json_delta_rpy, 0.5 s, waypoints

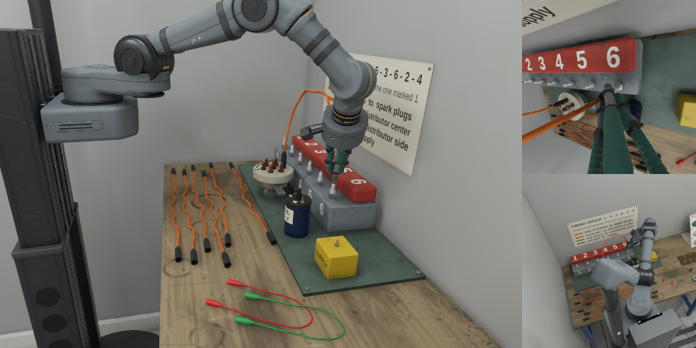R 647 -203 175, 22 46 -86, 58 -77 -27, 20. Base. Camera 174 -991 515, 29 88 -37, 95 -31 3

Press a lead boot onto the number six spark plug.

{"arm": {"position": {"x": -3.0, "y": -4.2, "z": -7.1}, "grip": 0.08}, "base": {"forward": 0.0, "left": 0.1, "turn_left": 0.0}}
